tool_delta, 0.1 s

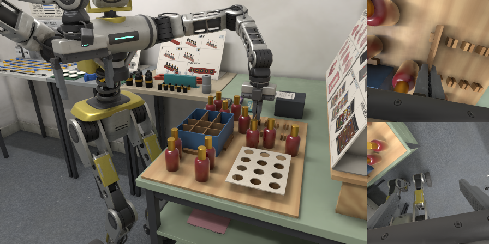R -240 208 662, 0 100 0, -72 0 -69, 110. L 253 414 929, 0 100 0, 92 0 -39, 2. Base. Camera 478, -1 42 91, 100 3 0

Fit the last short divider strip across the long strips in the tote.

R500500500 L500499502501500499498 B500500500
